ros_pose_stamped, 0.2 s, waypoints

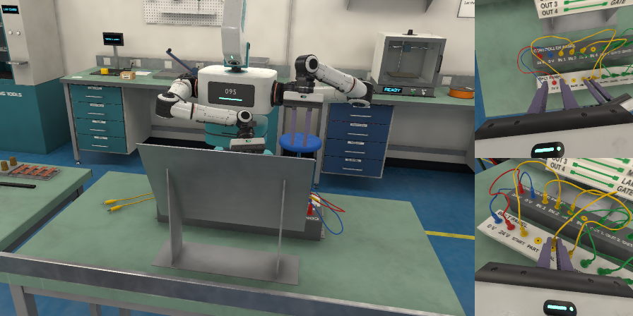R 441 175 97, 65 32 -68, 44 -90 -1, 12. L 445 329 270, 28 2 -96, 12 -99 2, 30. Base. Camera 1675 448 725, -89 -24 -39, -27 96 3
right_pose: {position: {x: 0.4412, y: 0.1752, z: 0.0967}, orientation: {x: -0.895, y: -0.205, z: -0.386, w: 0.092}}
right_gripper: {position: 0.0124}
left_pose: {position: {x: 0.4449, y: 0.3295, z: 0.2703}, orientation: {x: -0.988, y: -0.058, z: -0.140, w: 0.000}}
left_gripper: {position: 0.0302}
base: {forward: 0.0000, left: 0.0000, turn_left: 0.000}

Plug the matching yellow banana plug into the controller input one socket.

right_pose: {position: {x: 0.4405, y: 0.1735, z: 0.0952}, orientation: {x: -0.895, y: -0.205, z: -0.386, w: 0.092}}
right_gripper: {position: 0.0004}
left_pose: {position: {x: 0.4451, y: 0.3293, z: 0.2701}, orientation: {x: -0.988, y: -0.058, z: -0.140, w: 0.001}}
base: {forward: 0.0001, left: 0.0000, turn_left: 0.000}
